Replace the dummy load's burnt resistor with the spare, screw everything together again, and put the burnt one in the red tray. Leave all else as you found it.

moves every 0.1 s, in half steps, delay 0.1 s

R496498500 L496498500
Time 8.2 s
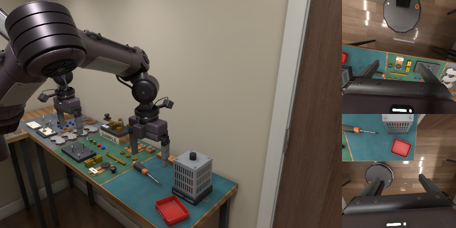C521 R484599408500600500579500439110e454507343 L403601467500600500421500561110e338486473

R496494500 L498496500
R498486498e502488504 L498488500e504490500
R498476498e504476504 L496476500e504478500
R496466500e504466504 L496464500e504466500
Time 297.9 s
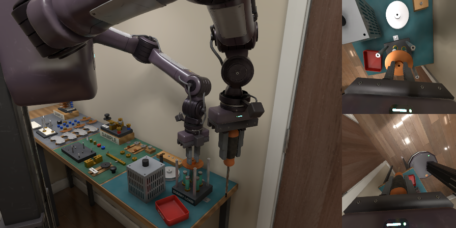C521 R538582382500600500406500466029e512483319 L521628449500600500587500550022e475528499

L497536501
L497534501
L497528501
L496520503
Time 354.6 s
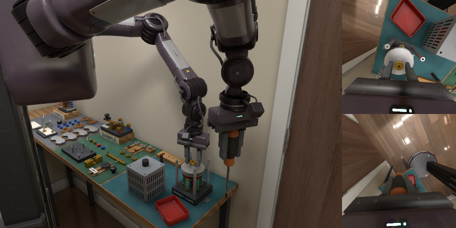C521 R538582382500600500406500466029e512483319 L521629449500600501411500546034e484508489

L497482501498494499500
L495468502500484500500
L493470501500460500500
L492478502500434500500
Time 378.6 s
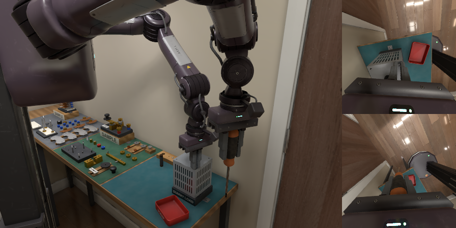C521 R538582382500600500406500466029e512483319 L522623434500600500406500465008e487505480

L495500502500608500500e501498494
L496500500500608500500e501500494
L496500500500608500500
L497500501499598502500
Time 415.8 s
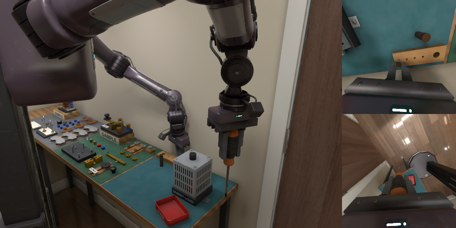C521 R538582382500600500406500466029e512483319 L512653500510599506446500584014e442547517

hold
L498498499
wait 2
L498506499
L498512499
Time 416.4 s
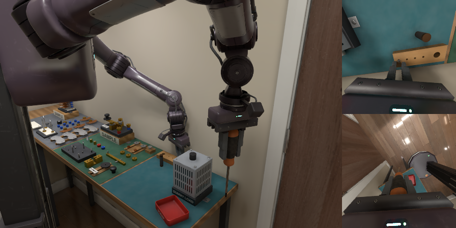C521 R538582382500600500406500466029e512483319 L512653500510599506446500584014e442547517

L498514499
L498512499
L498506499
hold
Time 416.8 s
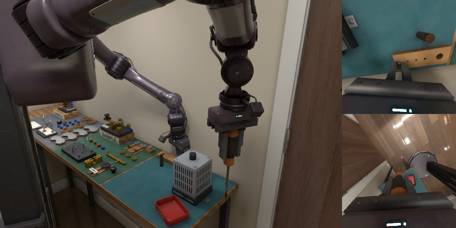C521 R538582382500600500406500466029e512483319 L512657499510599506446500584014e443548516

hold
L498498499500500500486
hold
hold
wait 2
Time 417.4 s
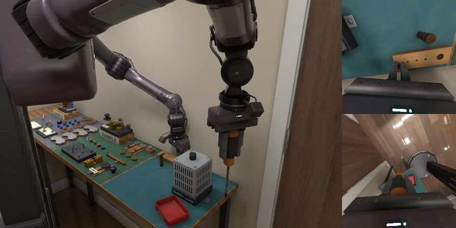C521 R538582382500600500406500466029e512483319 L512657499510599506446500584008e443548515

hold
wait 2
L497476498
L496450495
L496436479500504500500
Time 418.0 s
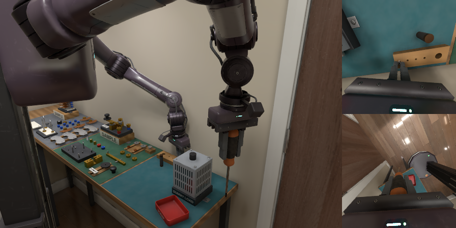C521 R538582382500600500406500466029e512483319 L512651499511599506446500584007e441546518

L493432455500510500500e507482513
L492430436502514501500
L491430426501516503500
L492432420499518502500
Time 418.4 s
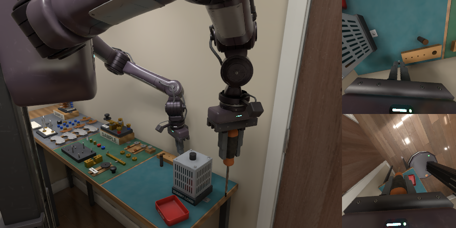C521 R538582382500600500406500466029e512483319 L511636486511599506455500589007e442543520

L489436416500520500500
L490438415500520500500e537494482
L490440415500518500500e554478482
L488446411500520500500e566464480
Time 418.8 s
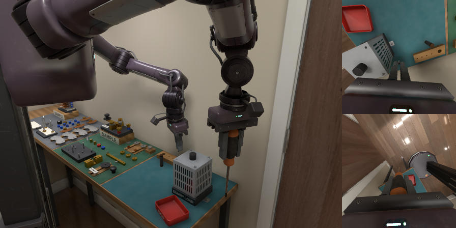C521 R538581382500600500406500466029e512483319 L509622467512599504469500595007e450541517

L488454414500520500500e571456475
L491474426499516502500e561464472
L491494442499512502500e546478471
L492514468500508500500e527486481
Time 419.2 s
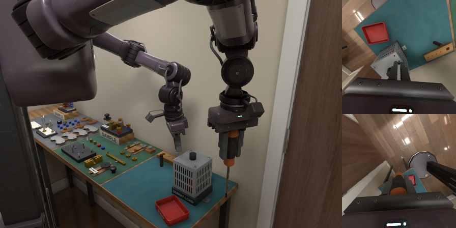C521 R538582382500600500406500466029e512483319 L507616450512599503481500598007e463534511

L497524489e515488490
L497516498e506494497
L496504503e503498499
hold
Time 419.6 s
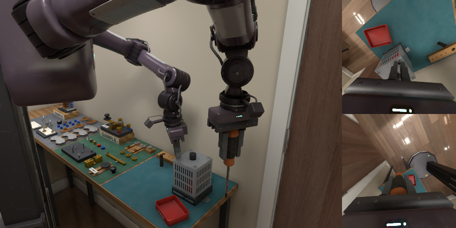C521 R538582382500600500406500466029e512483319 L507620449512599502483500598007e465532510

hold
L497502501
hold
L496504503
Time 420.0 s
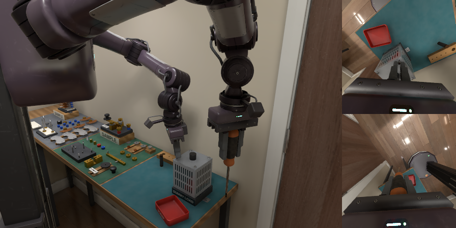C521 R538582382500600500406500466029e512483319 L507620449512599502483500598007e465532510

L496504503
L497506501
L497506501
hold
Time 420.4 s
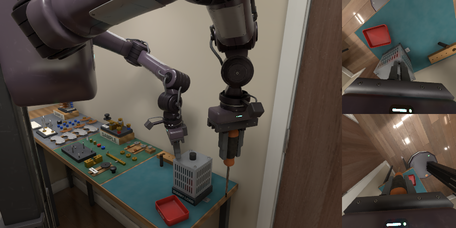C521 R538582382500600500406500466029e512483319 L507622449512599502483500598007e465533510

hold
L497500501
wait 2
L497500501
L497502501500500500510
L497502501500500500508
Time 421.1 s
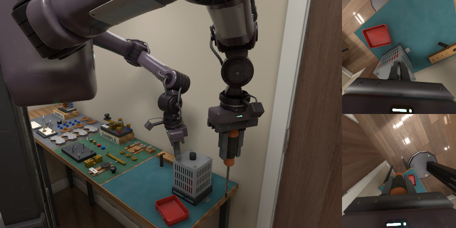C521 R538582382500600500406500466029e512483319 L507622449512599502483500598007e465533510

hold
hold
L495500502499500502500
L495500502499500506500
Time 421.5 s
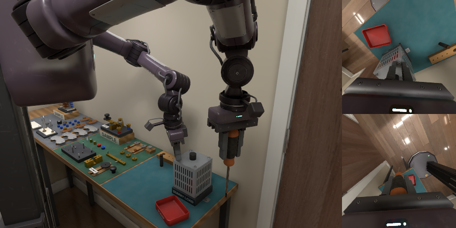C521 R538582382500600500406500466029e512483319 L507622449512599502483500598015e464533510

L493500501498500512500
L494500499497500514500e516492488
L494500499497500514500
hold
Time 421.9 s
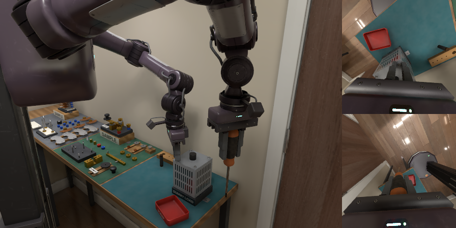C521 R538582382500600500406500466029e512483319 L506623448503600500483500598015e467532508

hold
L496498503500500500500
L496498503500500500485
hold
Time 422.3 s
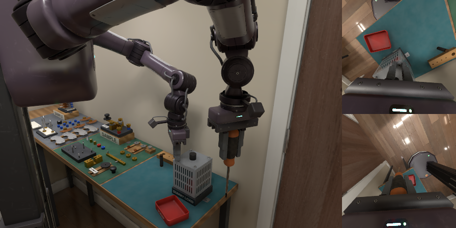C521 R538582382500600500406500466029e512483319 L506623449500600500483500598015e467532507

hold
hold
hold
hold
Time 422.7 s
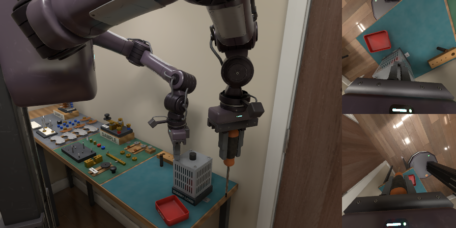C521 R538582382500600500406500466029e512483319 L506623449500600500483500598008e467532507

hold
L497500501
L497500501500524500500
L497502501500568500500e514480496
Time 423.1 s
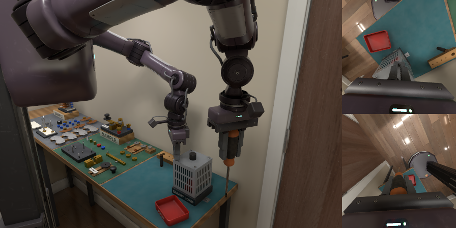C521 R538582382500600500406500466029e512483319 L506623449500600500485500599008e467532507

L497502501500598500500
L497502501500606500500
L497502501500608500500
L497500501500608500500e517470494
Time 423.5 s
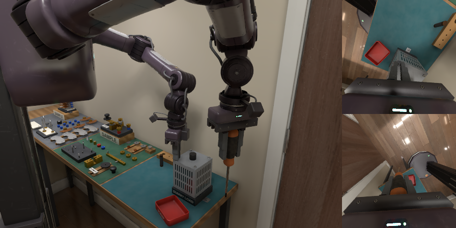C521 R538582382500600500406500466029e512483319 L506623449500600500555500584008e470526507

L497500501500608500500
L497500501500606500500
L497500501500606500500e517470491
L497500501500606500500
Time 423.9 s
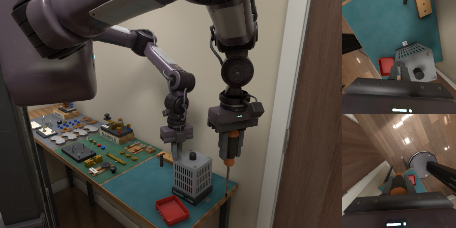C521 R538582382500600500406500466029e512483319 L506623449500600500599500516008e474519506

L496500500500608500500
L496500500498608499500e517466486
L496500500498606499500
L496500500500606500500
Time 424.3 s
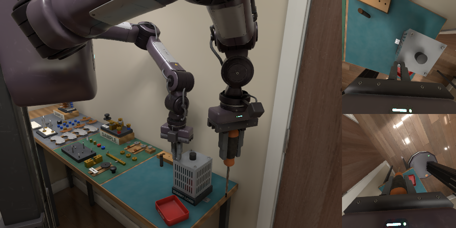C521 R538582382500600500406500466029e512483319 L506623449500600500579500438008e477512503

L496500500500608500500
L496500500500608500500
L496500500500606500500e507486488
L496500500500606500500e502500497
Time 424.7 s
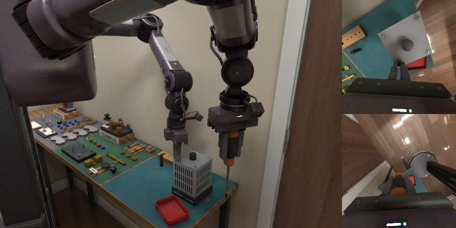C521 R538582382500600500406500466029e512483319 L506623449500600500508500400008e479507500

L496500500500608500500e500504500
L495500502500608500500e501502498
L495500502499606502500e501500498
L495500502499606502500e499504502
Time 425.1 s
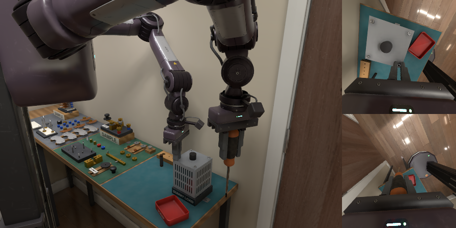C521 R538582382500600500406500466029e512483319 L506623448500600500432500427008e480506500

L496500503500606500500e501502498
L496500503500606500500e500502500
L496500503500608500500e498506499
L496500503500608500500e502500497
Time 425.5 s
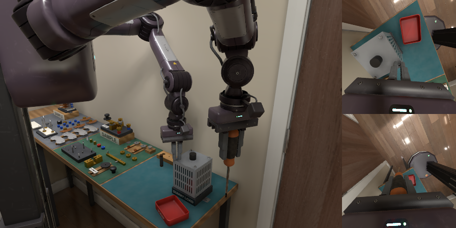C521 R538582382500600500406500466029e512483319 L506623448500600500400500500008e479507501

L496500503500606500500
L496500503500606500500
L496500503502582501500
L497500501502538501500
